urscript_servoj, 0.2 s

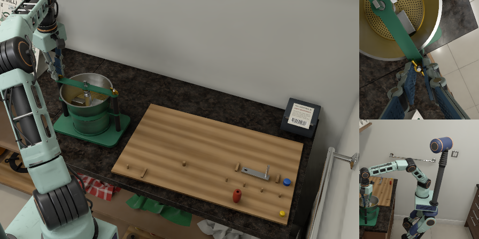R joints -54 41 -34 67 22 78 125, 514 345 1043, 0 0 -100, -97 22 0, 14. Torso joints 337. Base. Camera -432 -477 2013, 66 25 -71, 38 -92 2
servoj([-0.9460, 0.7179, -0.5920, 1.1701, 0.3873, 1.3580, 2.1883])
rq_move(229)
set_torso([0.337])
set_base([0.000, 0.000, 0.0000])

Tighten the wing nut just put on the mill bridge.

servoj([-0.9654, 0.7280, -0.6277, 1.1669, 0.4038, 1.3663, 2.3532])
rq_move(255)
set_base([0.000, 0.000, -0.0005])
